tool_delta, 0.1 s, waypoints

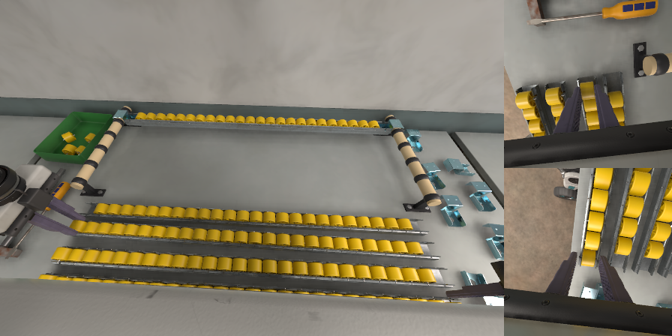R 421 482 -1, 0 100 0, 5 0 100, 42. L -443 479 171, 0 100 0, 6 0 100, 24. Base. Head 3 54. Camera 524, 0 81 58, 100 0 0

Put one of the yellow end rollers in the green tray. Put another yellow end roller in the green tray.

R500500501500501500500 L500500480499500501476 B500500500 E505499
